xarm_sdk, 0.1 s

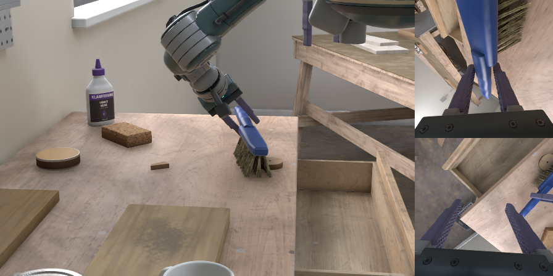R 295 -105 234, 0 0 -100, 0 100 0, 80. L 320 88 60, 16 -71 -68, 40 68 -62, 32. Camera -856 972 449, 80 -53 -27, -55 -83 -1
right.set_servo_cartesian([294.7, -104.6, 234.5, -180.0, 0.0, 179.9])
right.set_gripper_position(850)
left.set_servo_cartesian([320.4, 88.0, 59.5, -137.9, 23.1, 169.0])
left.set_gripper_position(342)

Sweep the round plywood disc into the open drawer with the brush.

right.set_servo_cartesian([294.8, -104.6, 234.6, -180.0, 0.0, 179.9])
left.set_servo_cartesian([304.6, 61.1, 60.5, -137.4, 22.5, 171.1])
left.set_gripper_position(0)
